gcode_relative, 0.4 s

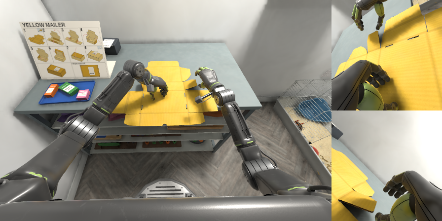R 654 -197 58, 68 8 -73, 69 26 67, 46, tips 15 16 124, 21 78 126, 4 77 125, -12 78 122, -28 80 110. L 568 28 22, 0 6 -100, -50 86 5, 46, tips 15 -17 124, 21 -77 125, 4 -78 125, -12 -78 122, -27 -80 110. Base. Head -1 54. Camera 97 -2 535, 59 -1 -81, -2 -100 0

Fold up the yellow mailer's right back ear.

T1 G91 G1 X2.0 Y21.1 Z-9.9 A0.3 B-1.1 C-1.0 S46.1
T2 G91 G1 X-0.6 Y0.3 Z-12.5 A0.0 B0.0 C0.0 S46.3
